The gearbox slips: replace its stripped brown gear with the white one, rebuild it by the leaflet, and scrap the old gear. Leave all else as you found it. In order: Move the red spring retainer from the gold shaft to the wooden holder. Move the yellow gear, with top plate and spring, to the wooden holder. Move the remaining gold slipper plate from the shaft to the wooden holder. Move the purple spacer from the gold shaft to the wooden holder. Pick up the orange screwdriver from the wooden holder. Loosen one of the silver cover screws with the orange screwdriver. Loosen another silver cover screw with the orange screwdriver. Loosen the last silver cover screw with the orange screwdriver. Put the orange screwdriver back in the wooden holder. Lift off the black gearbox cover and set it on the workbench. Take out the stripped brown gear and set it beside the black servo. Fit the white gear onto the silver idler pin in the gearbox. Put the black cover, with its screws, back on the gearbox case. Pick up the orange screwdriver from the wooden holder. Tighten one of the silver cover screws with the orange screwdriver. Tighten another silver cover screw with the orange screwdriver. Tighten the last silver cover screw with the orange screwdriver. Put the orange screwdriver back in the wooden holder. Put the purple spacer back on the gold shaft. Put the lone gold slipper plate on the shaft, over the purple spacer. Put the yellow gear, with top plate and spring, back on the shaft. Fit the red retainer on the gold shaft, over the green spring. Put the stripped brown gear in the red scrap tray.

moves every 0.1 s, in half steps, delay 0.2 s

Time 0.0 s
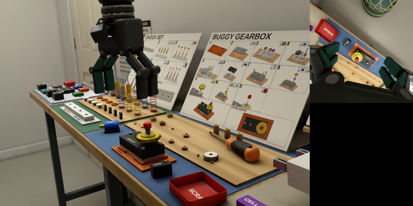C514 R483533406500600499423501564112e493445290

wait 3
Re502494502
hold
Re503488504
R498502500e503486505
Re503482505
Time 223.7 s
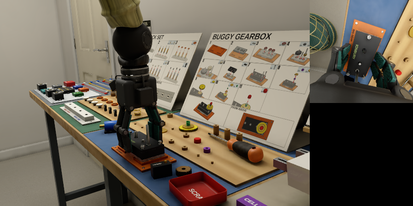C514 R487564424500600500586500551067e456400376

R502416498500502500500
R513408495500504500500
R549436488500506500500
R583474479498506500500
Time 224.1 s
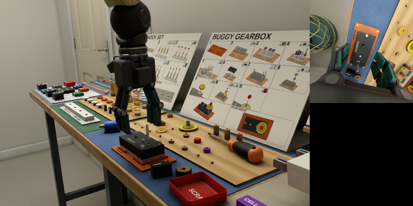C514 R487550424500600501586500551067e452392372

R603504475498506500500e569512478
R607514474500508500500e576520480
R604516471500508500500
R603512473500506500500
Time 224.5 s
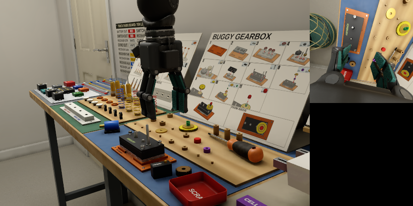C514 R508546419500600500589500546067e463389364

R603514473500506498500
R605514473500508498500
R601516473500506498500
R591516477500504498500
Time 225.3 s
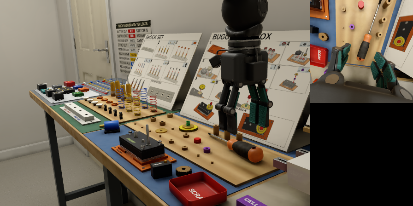C514 R545554409500600499592501539067e488402358

Re498502502
hold
hold
hold
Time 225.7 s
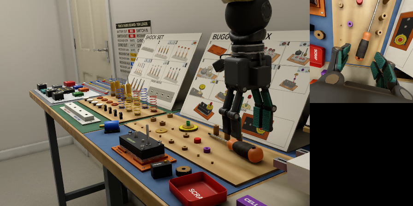C514 R545554409500600499592500539067e488403358

hold
R500518502502504500479
R502536502
R502544500
R502538500500502500500
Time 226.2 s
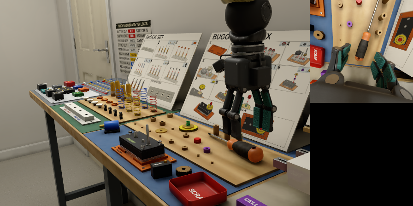C514 R545556409500600500592500538066e488404359

R498534500
R498526500500500500500
R498520500
R500512500
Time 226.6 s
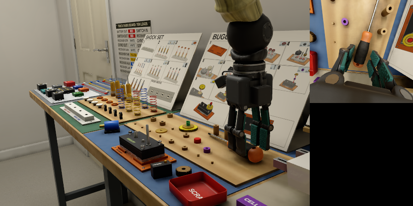C514 R546565409500600500593500537046e491411362

R500504500
hold
hold
R500500500500500500468
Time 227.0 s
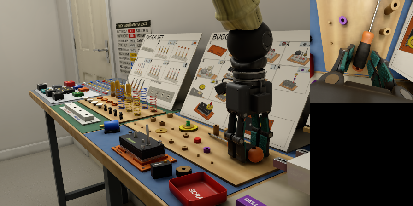C514 R546568409500600500593500537046e492412362

hold
hold
hold
hold
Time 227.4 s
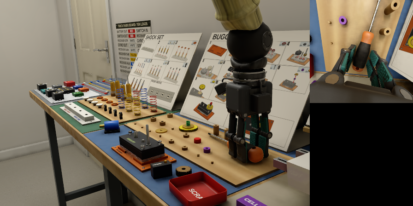C514 R546568409500600500593500537032e492412362

hold
Re510498490
R498498500e525498474
Re537498462
Re542500457
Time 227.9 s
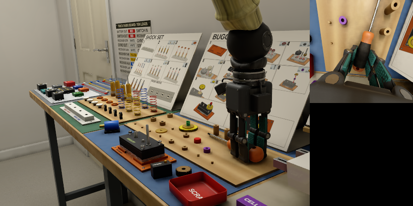C514 R546568409500600500593500537032e494412360

Re542504457
Re540506457
Re540506455
Re542510455
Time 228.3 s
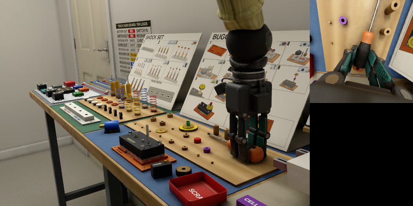C514 R546568409500600500593500537032e501412353

Re543514452
Re541516453
Re543520450
Re543522450
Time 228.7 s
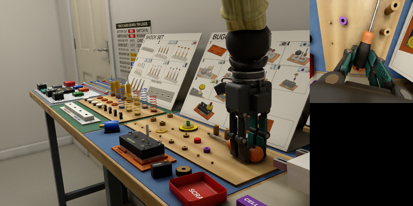C514 R546568409500600500593500537032e509415344

Re543526448
Re543530448
Re542534446
Re542538446
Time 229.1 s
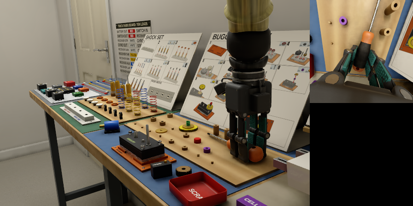C514 R546568409500600500593500537032e520421331

Re540542447
Re540546445
Re538552445
R498500500e536556446
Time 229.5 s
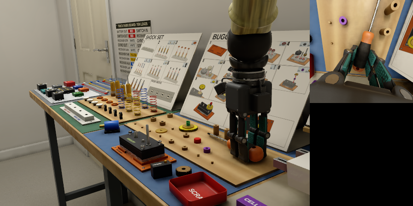C514 R546568409500600500593500537032e527427323

Re533560450
Re529560453
R498498500e527564454
R502480502501496496500e511520475
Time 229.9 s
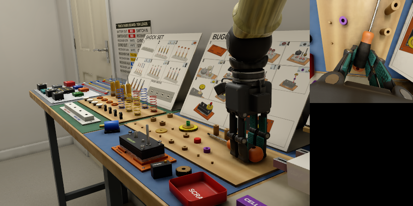C514 R546568409500600500593500537032e534439312

R507458503500492490500e496474493
R503434505497482476500e483438508
R498426502494472460500e473420518
R494424501490466451500e465410528
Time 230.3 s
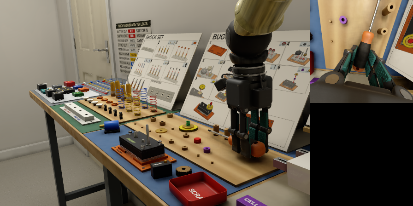C514 R547562409506600500591495541032e536440306

R489430494486464450500e463420530
R489438488482466451500e465434530
R497442484479468449500e462438534
R503440487477470449500e456436546
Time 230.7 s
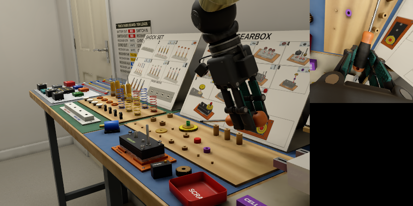C514 R546547409540592499571470563032e529423311

R505440493474472450500e450440557
R504442499471474449500e445446568
R501448504469476449500e439456580
R495454507465478450500e431464594
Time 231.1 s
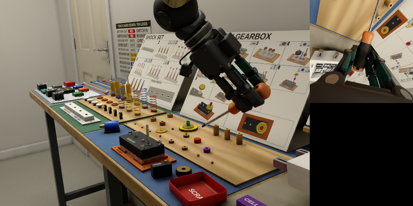C514 R547534406570571498542461582032e519411322

R490460510463482450500e427476603
R482470514463486448500e425494611
R478482515461490449500
R473498520461492451500
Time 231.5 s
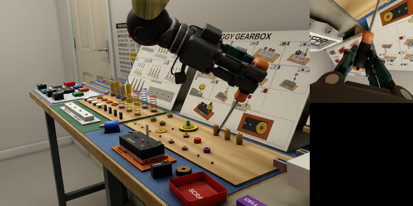C514 R546525408590544497518471594032e509405336

R468514523462496453500
R477528515472498463500
R496534501486500480500e483552548
R507526493
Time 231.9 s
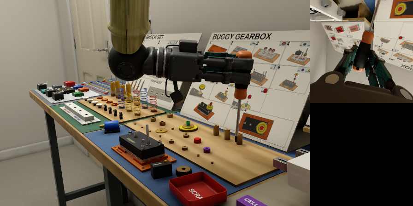C514 R540525412600505496504497600032e489414366

hold
hold
hold
R498500500
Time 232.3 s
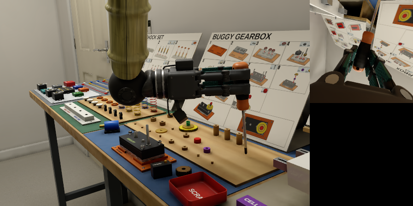C514 R541530412600500496504500600032e490418367

R502504498
R500508500
R498510502
R498510500
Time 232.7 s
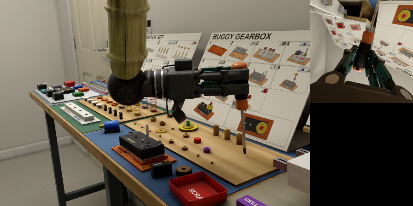C514 R541530412600500496504500600032e490418368

R500500500
hold
hold
hold
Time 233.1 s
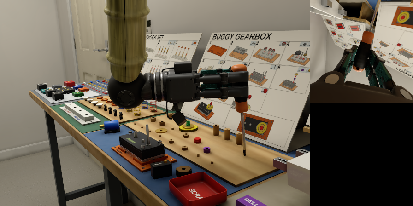C514 R541531412600500496504500600032e490419368

hold
hold
R500500498500500500506
hold
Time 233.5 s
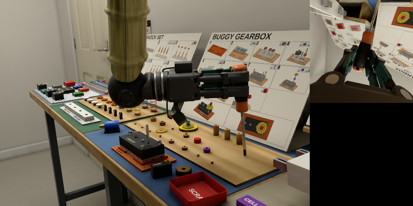C514 R541531412600500496504500600032e490419368

hold
R500502500
R500506500
R492508500500500512500
R480510500501500526500
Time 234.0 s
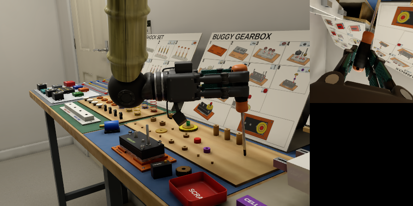C514 R541531412600500496504499600033e490420368

R480512500501500543500
R490512500501500555500
R500510500503500565500e569452388
R502508500505498573500e581462367
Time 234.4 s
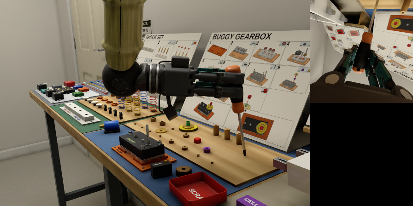C514 R537532412598521496504500600032e495411358

R504508499504498579500e587476354
R504508499504498581500e587500356
R504506501505498583500e586524362
R506508501506498578500
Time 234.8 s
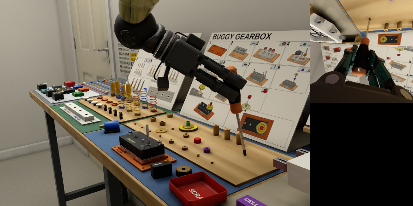C514 R537532412579562496505500600031e508406337

R511506502507498572500e575564395
R518504500505500566500e566578413
R533502499505500556500e552576436
R543502499503500546500e540568455
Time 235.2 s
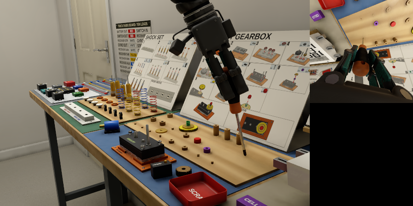C514 R538533412533594498504501600031e524413312

R533502499504500528500
R515504501
hold
hold
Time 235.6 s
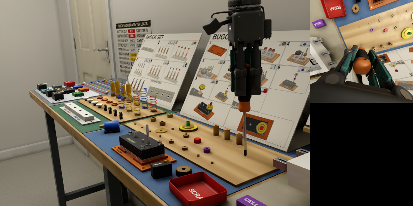C514 R545533412500600500504500600031e533427302

hold
Re509518492
Re519542482
Re522554477
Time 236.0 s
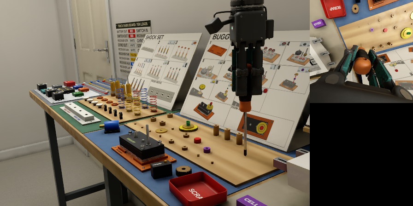C514 R546533412500600500504500600031e534428301

Re520554480
Re520558480
Re519560482
R500504500500500500500e515558485
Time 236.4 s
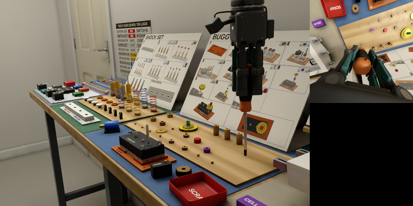C514 R546533412500600500504500600031e538439297

Re513556485
Re513560483
Re511560485
Re509556492
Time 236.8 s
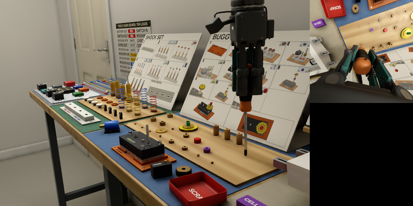C514 R546533412500600500504500600031e540448294

R498504500e508558488
Re506558491
Re505558493
hold
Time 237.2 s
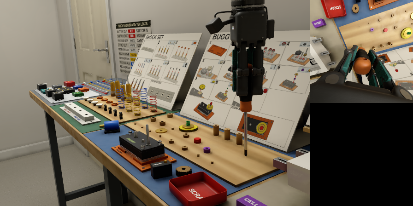C514 R546533412500600500504500600031e543463292

Re501534496
hold
hold
hold
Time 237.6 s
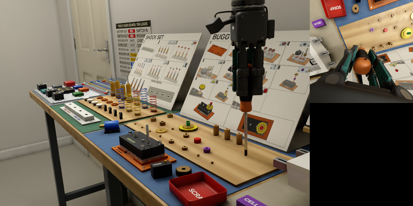C514 R546533412500600500504500600031e543469291

hold
R500502500500500500490
hold
hold
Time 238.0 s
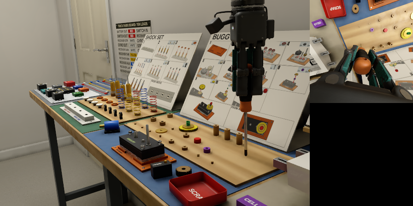C514 R546533412500600500504500600031e543470291

hold
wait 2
R498492500
R498480500500494500500
R498466500500470500500e500490500
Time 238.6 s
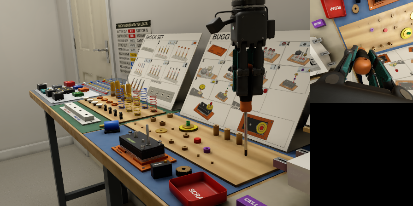C514 R546533412500600500504500600030e543470291

R496456501500440498500e500490500
R491446504500414498500e499482504
R483444506500400498500e498476511
R466456513500392500500e497482517
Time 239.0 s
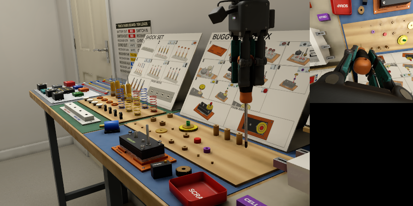C514 R545525412500600500473500596030e543467291

R447470521500388500500e497486523
R435490523500388498500e497500525
R431496524500386498500e496500529
R433498524500386500500e496504529
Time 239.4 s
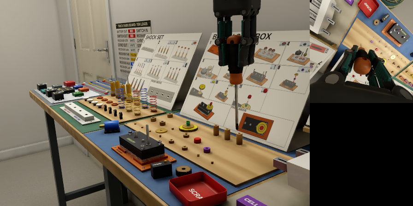C514 R537517415500600500412500547030e542465295

R433500524500386500500e495504534
R433498524500386500500e494498532
R433500524500388500500e494504532
R435498523500388500500e494504530
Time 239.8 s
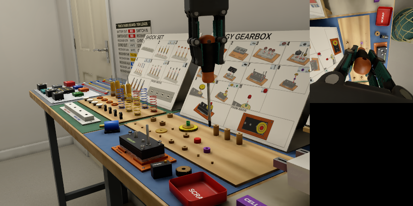C514 R523517420500600500407500464030e541465302

R437500521500388500500e493504534
R437500521500388500500e491500537
R437498523500388500500e491502537
R435500523500386500500e490504539
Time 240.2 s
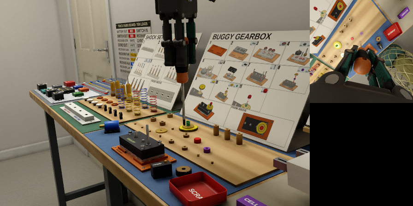C514 R511517424500600500455500411030e540466307

R438498525502386500500e489500537
R438500525502388500500e488502539
R440498525500388500500e486500542
R438500525500388500500e484502544
